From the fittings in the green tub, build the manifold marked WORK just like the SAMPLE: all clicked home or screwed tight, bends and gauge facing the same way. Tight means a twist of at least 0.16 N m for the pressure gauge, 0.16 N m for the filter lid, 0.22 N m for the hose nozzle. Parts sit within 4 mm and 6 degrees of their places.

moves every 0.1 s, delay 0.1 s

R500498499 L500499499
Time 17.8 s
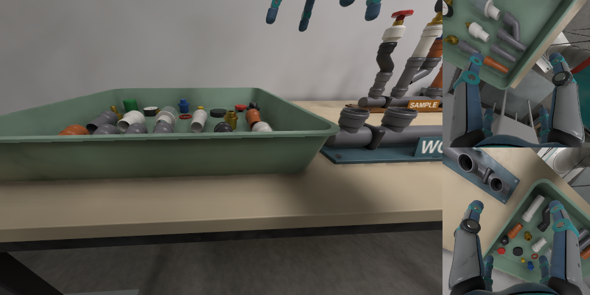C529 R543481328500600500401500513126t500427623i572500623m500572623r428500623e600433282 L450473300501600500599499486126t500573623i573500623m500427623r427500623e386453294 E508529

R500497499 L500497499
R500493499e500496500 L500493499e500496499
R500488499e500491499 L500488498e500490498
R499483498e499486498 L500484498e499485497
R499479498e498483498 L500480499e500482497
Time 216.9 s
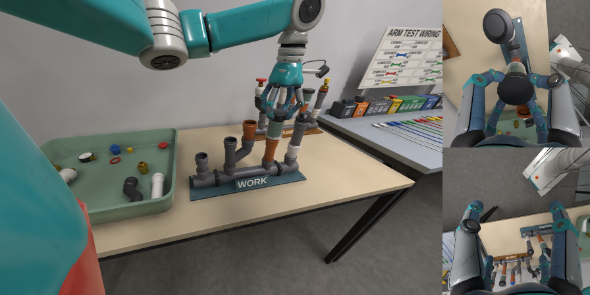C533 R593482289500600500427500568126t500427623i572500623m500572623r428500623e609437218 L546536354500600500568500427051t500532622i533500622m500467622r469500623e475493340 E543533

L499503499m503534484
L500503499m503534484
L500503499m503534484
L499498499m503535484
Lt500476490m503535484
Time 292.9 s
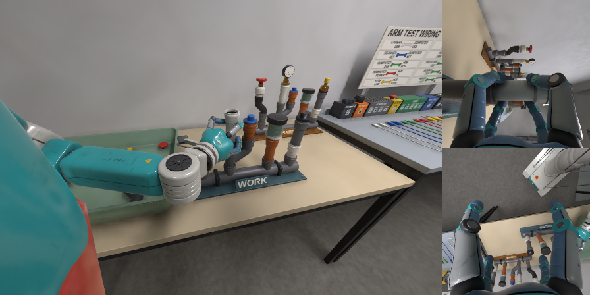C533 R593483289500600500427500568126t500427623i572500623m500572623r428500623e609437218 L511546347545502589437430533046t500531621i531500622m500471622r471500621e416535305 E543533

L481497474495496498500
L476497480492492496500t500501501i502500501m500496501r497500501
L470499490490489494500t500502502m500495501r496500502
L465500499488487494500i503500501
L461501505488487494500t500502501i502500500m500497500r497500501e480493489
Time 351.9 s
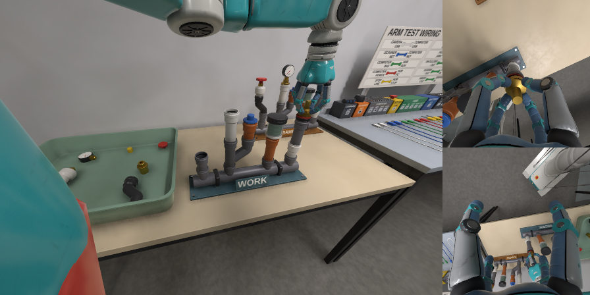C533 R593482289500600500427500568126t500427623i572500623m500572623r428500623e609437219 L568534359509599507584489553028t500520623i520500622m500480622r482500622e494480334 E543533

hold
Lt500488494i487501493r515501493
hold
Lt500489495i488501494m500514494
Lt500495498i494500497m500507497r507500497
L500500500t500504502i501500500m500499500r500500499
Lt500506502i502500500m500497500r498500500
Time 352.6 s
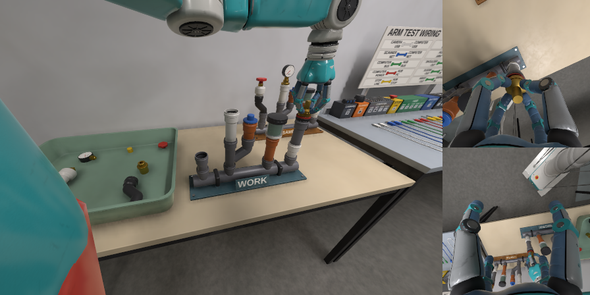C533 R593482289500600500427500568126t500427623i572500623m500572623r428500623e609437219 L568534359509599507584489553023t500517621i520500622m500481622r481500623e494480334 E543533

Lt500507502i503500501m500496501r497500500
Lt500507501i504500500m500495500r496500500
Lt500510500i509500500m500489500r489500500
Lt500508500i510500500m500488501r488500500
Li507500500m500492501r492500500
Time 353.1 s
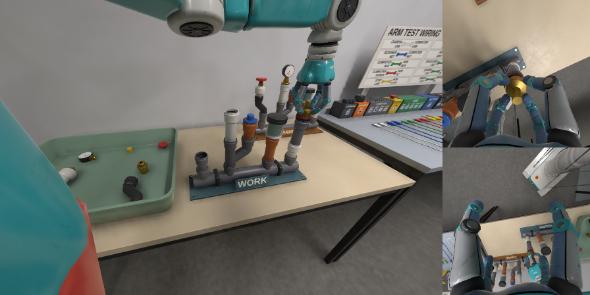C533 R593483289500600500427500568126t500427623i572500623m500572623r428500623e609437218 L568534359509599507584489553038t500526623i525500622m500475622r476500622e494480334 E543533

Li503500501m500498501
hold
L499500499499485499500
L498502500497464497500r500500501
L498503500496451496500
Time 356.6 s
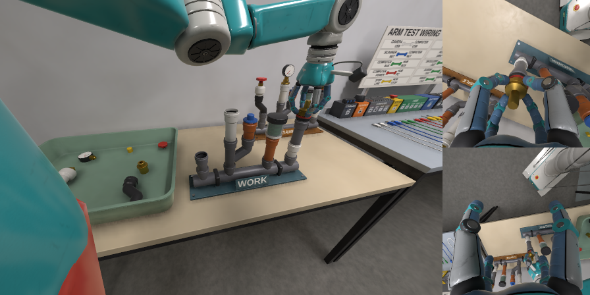C533 R593482289500600500427500568126t500427623i572500623m500572623r428500623e609437219 L568535359509599508486510401034t500523624i524500624m500476624r477500624e495489330 E543533

Lt500494497i489500495m500509496r511500495
Lt500487494i480500491m500517492r519500491
Lt500483492i475500487m500523488r525500487
L499498499501512501500
L499498499503531502500m500521490
L499498500504543503500r523500488e498495504
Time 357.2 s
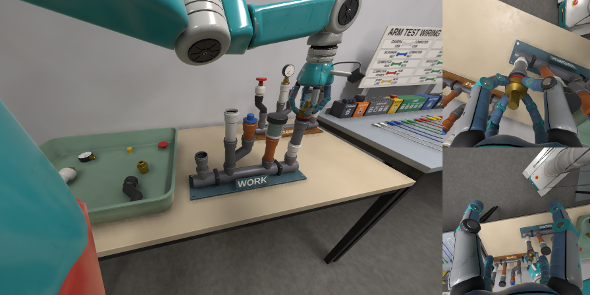C533 R593482289500600500427500568126t500427623i572500623m500572623r428500623e609437218 L568535359509599508466511407031t500522623i522500623m500478622r478500623e494489331 E543533

L499498500504546504500
L499498500505546504500
L499499499505547504500
L499499499505547505500
L499498500505546505500i478500489r524500487
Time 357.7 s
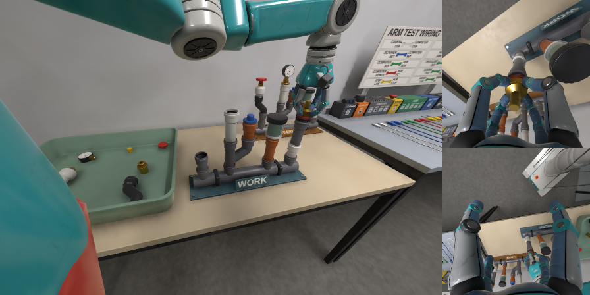C533 R593483289500600500427500568126t500427623i572500623m500572623r428500623e609437219 L568536359510599508410513459031t500522622i522500622m500478622r478500623e493487332 E543533

L499498500505546504500
L499499500505547504500
L499499500505547504500
L499499500505546504500e500493503
L499499500505540504500
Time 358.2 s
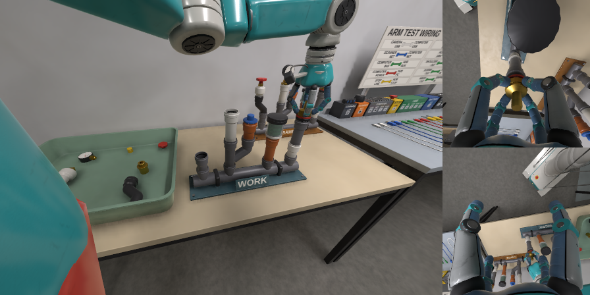C533 R593482289500600500427500568126t500427623i572500623m500572623r428500623e609437219 L568536359511599507410506543031t500522623i522500622m500478622r478500623e493486333 E543533

L499498500504530503500
L499498500503522502500i479501491r525501487
L499499500503520501500
L499499500503520501500
L499499500503520502500
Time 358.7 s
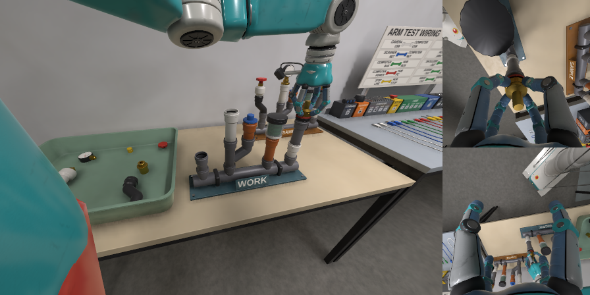C533 R593482289500600500427500568126t500427623i572500623m500572623r428500623e609437219 L568535359510599507442500581031t500522623i521500622m500478622r478500624e493484333 E543533

L499499500503520502500
L499499500503520502500
L499499500502519501500
L499499499502519501500i480501491m499521490r525501486
L499499500503520501500
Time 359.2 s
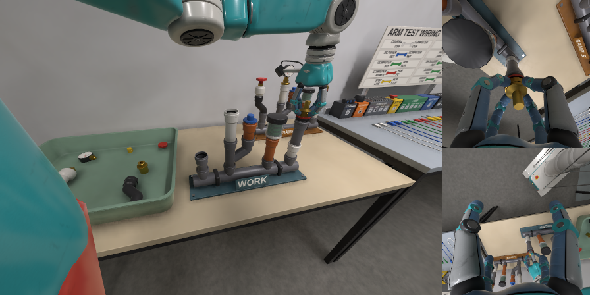C533 R593482289500600500427500568126t500427623i572500623m500572623r428500623e609437219 L568535359510599506475496597031t500522623i522500622m500478622r478500624e493483333 E543533

L499499500503520502500i480501491m499520490r525501486
L499499500503520502500i480501491m499520490r525501486
L499499499503520501500i480501492m499520491r525501486
L499499500502517501500i479501492m499520491r525501486
L499499500501512501500i479501491m499520491r525501486
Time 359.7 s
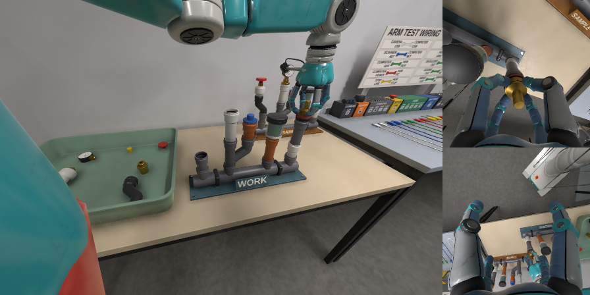C533 R593482289500600500427500568126t500427623i572500623m500572623r428500623e609437219 L568535359510599507513492599030t500522622i522500623m500478622r479500623e493482333 E543533

L499500500501509501500i478501490m499520491r524501487
L498501500501508500500i477501489m499520491r520501490
L498501500501507500500i476501489m499520491r520501490
L498501500501507501500i477501488m499521490r520501490
L499501499501507502500i477501489m499522490r520501490
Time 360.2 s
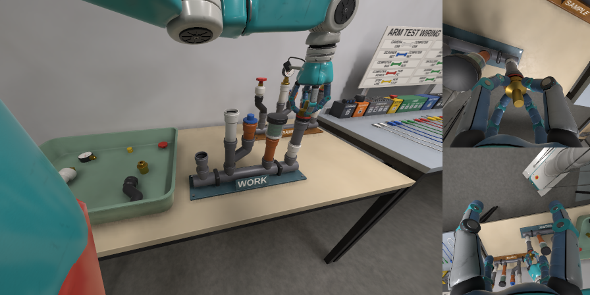C533 R593482289500600500427500568126t500427623i572500623m500572623r428500623e609437219 L568535359511599507525491596030t500521622i522500623m500478622r480500622e493482334 E543533

L499502499501507502500i477501488m499522489r521501489
L498502499501507501500i477501488m499522489r520501489
L498502499501508501500i477501489m499522489r520501490
L499502499501508501500
L499502499501507501500
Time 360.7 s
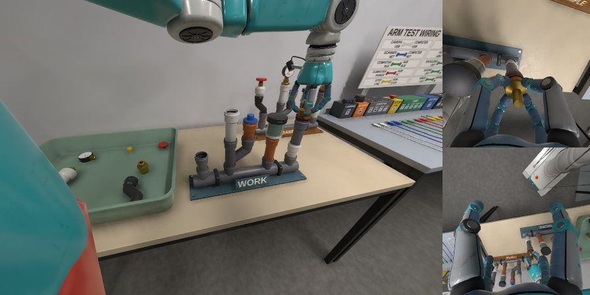C533 R593482289500600500427500568126t500427623i572500623m500572623r428500623e609437219 L568535359510599507537489592029t500520622i521500623m500478622r481500622e493482334 E543533

L499502499500508501500
L500499500500498500500
hold
hold
hold
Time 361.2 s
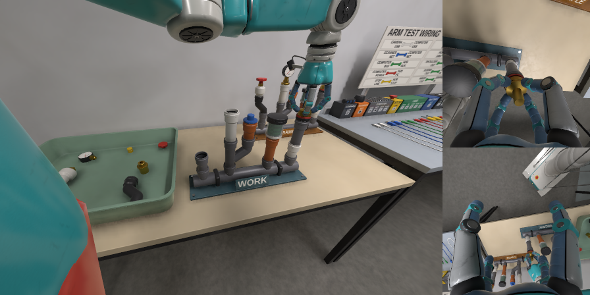C533 R593482289500600500427500568126t500427623i572500623m500572623r428500623e609437219 L568534359510599508539489592027t500520622i521500623m500479622r480500622e493482334 E543533

Lt500490495i483501492m500516493r517501491
Lt500494498i491500496m500509497r510500496
Lt500499500i499500500m500501500r501500500
Lt500502500i501500500m500499500r498500500
L499500500t500503500i502500500m500498500r497500500
Lt500504500i503500499m500497499r497500499
L499498499t500504501i503500500r497500500
L499492498t500502500
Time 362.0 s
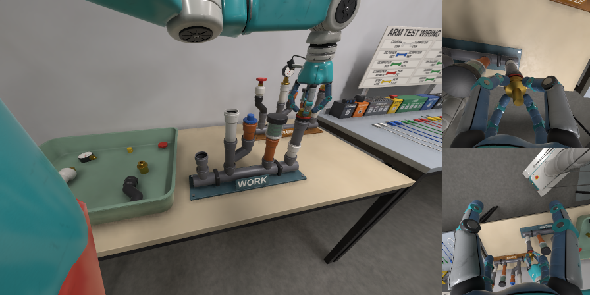C533 R593483289500600500427500568126t500427623i572500623m500572623r428500623e609437219 L568534360510599508539489591034t500523622i524500623m500476622r477500623e493482334 E543533

L498479498
L492470498499499499500t500501500i502500500m500499501r497500500
L481468498497498497500t500502501i502500500
L468473499494496496500t500502501m500499501
L456482501491493494500t500502501r499500501
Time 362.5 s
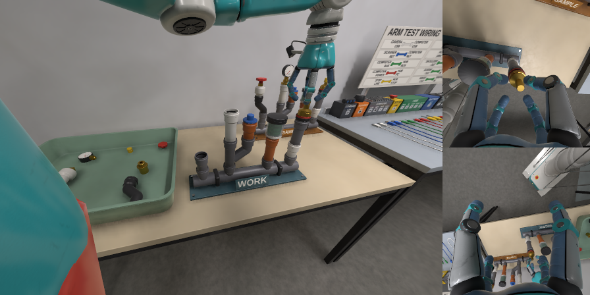C533 R593482289500600500427500568126t500427623i572500623m500572623r428500623e609437219 L564524359512599506537490592039t500525622i527500623m500473622r474500623e487478338 E543533

L450491501489491494500
L447497501490491495500m500499500
L447500501491492496500
L447503501492493496500
L448506501493494497500
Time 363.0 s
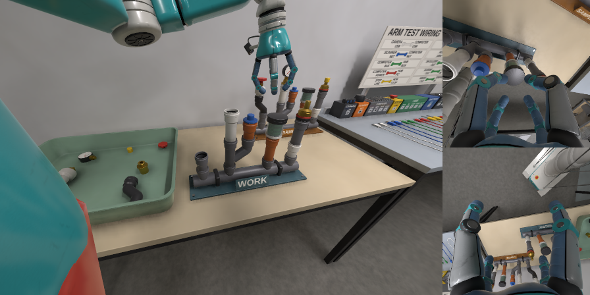C533 R593482289500600500427500568126t500427623i572500623m500572623r428500623e609437218 L539520360522597493523502597041t500527623i527500623m500472623r473500623e458483347 E543533

L448508501493494499500e448502498
L449510501494494499500e450499495
L449512500495494500500
L449513500496495500500
L450514500497495501500
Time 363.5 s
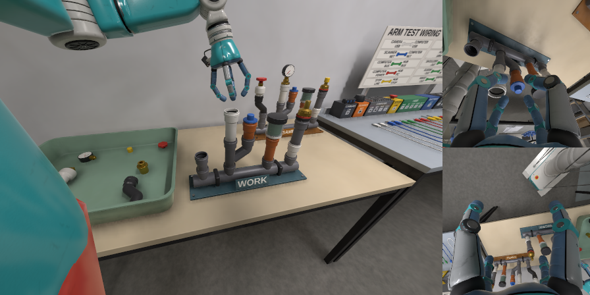C533 R593482289500600500427500568126t500427623i572500623m500572623r428500623e609437219 L511525360526595485511513599042t500527623i527500623m500472623r473500623e428485346 E543533

L451516500497495502500
L452518500498495502500
L452519499498495502500
L452520499499496503500
L453522499500496504500
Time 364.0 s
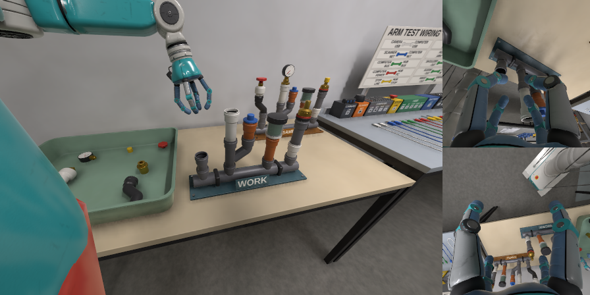C533 R593482289500600500427500568126t500427623i572500623m500572623r428500623e609437219 L485535361526595483501517598042t500527623i527500623m500472623r473500623e406480337 E543533

L454523499500496504500
L455524499500495504500
L456525499501495505500
L456526499502496506500
L457527499503496506500
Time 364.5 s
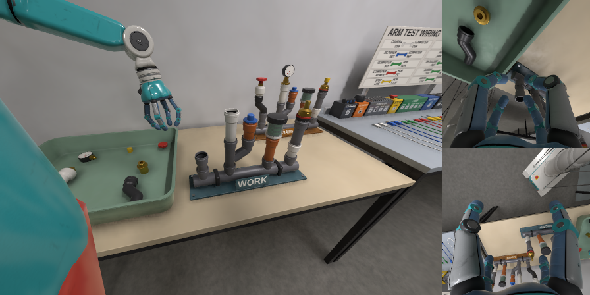C533 R593482289500600500427500568126t500427623i572500623m500572623r428500623e609437219 L458550361519597486491516598042t500527623i527500623m500472623r473500623e393470328 E543533

L458528498504496506500
L460530498504496507500
L463529498505496507500
L468527498505496507500
L475523498505497507500
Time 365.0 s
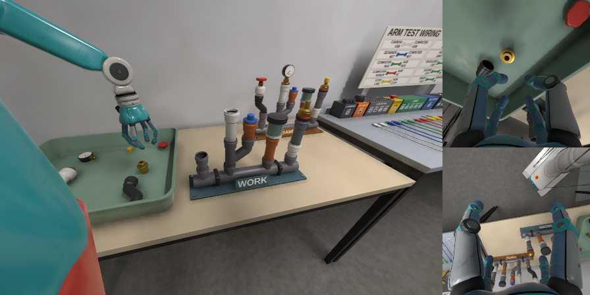C533 R593482289500600500427500568126t500427623i572500623m500572623r428500623e609437219 L438565360509599493483508598042t500527623i527500623m500472623r473500623e389469325 E543533

L483520498504497505500
L489514499503498504500
L494506499
L498500500
hold
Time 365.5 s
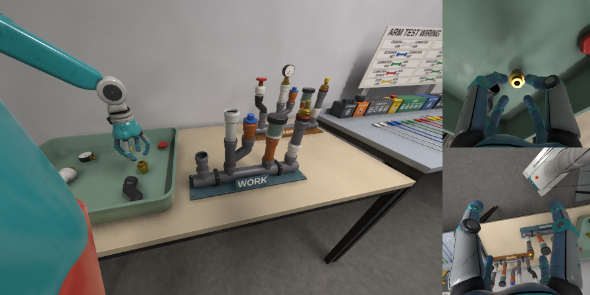C533 R593482289500600500427500568126t500427623i572500623m500572623r428500623e609437219 L429575360500600499478501598042t500527623i527500623m500472623r473500623e388473323 E543533

hold
L504509498501500500500t500498500i497500500m500503500r503500500
L508519497t500497499i495500498m500504499r505500498
L507521497t500491497i488500496m500511497r513500496
L503517499t500498499i497500499m500502499r503500499
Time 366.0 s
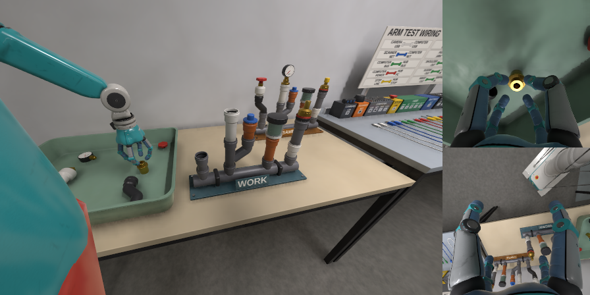C533 R593482289500600500427500568126t500427623i572500623m500572623r428500623e609437219 L431581359500600500478500598037t500525623i524500622m500475622r476500623e389478323 E543533

L500509499t500495499i493500498m500508498r508500498
L500502499t500504502i505500502m500496502r494500502
hold
hold
Lt500496500i498500501m500503501r503500501
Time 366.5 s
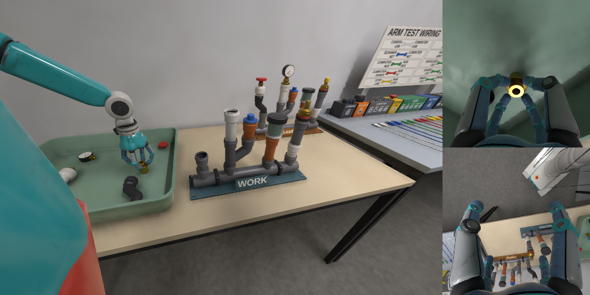C533 R593482289500600500427500568126t500427623i572500623m500572623r428500623e609437219 L431585359500600500478500598034t500524623i523500622m500477623r477500623e389484323 E543533

Lr504500500
Lt500495500i496500500m500505500r505500500
Lt500495500i495500500m500506500r505500500
L500498500t500495500i495500500m500506500r505500500
Lt500497500i500500501m500506500r505500500
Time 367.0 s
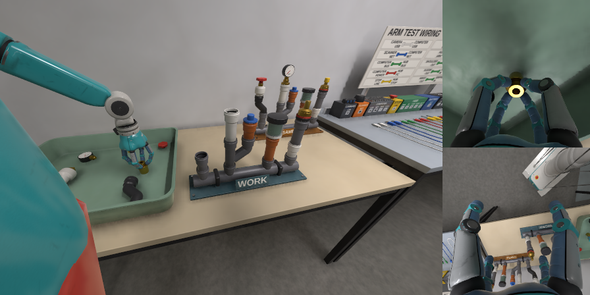C533 R593482289500600500427500568126t500427623i572500623m500572623r428500623e609437219 L431585359500600500478500598024t500518623i520500623m500481624r481500623e389484323 E543533

Lt500492496i487500494m500513493r513500494
Lt500483490i475500485m500526484r525500485
Lt500476484i466500475m500534473r533500474
Lt500483489i476500485m500528481r523500485
Lt500485491i478500487m500527482r520500487
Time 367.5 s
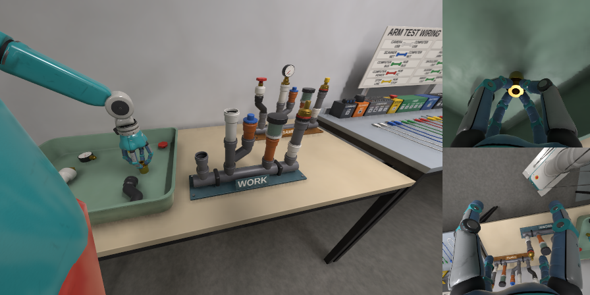C533 R593482289500600500427500568126t500427623i572500623m500572623r428500623e609437219 L432584359500600500478500598021t500516622i517500622m500482624r485500622e389484323 E543533

Lt500485492r520500488
Lm500527483
hold
hold
L499484500
L500469500
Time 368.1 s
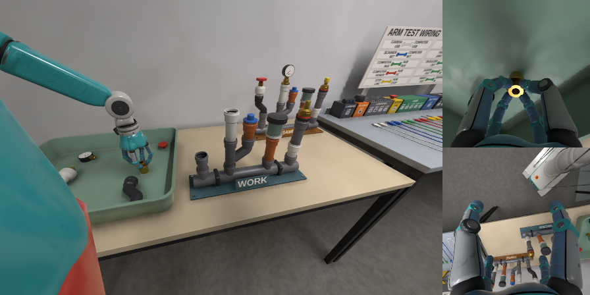C533 R593482289500600500427500568126t500427623i572500623m500572623r428500623e609437219 L432585359500600500478500598021t500516622i517500622m500482624r485500622e389484323 E543533

L506459500499502498500t500484491i477500486m500528481r522500487
L513456499498504494500
L520456500496507490500t500482489i474499483m500531478r524499484
L525458499495510487500t500480487i471499480m500534474r527499481
L530457499495512486500t500479487i470499479m500535473r528499480
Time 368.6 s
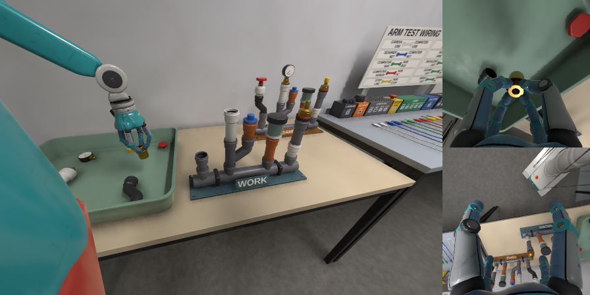C533 R593482289500600500427500568126t500427623i572500623m500572623r428500623e609437219 L437565359508600497484504599021t500516622i517500622m500482624r485500622e389466324 E543533

L532457499496512487500i470499479r528499480
L535458498497511487500i470499479m500535472r528499480
L537459497498511488500
L538460496499511490500
L539461495500511491500
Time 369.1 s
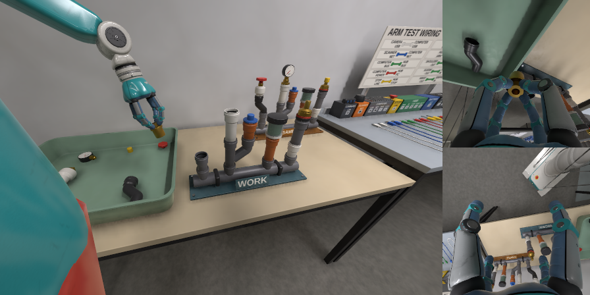C533 R593482289500600500427500568126t500427623i572500623m500572623r428500623e609437219 L458541358531594486510511599020t500516622i517500622m500482624r485500622e392456325 E543533

L541463494501510493500e505512508
L542465494502510495500
L543467493503510497500i470499479r528499481
L545469492504510498500
L547471490506510501500i470499479r528499481
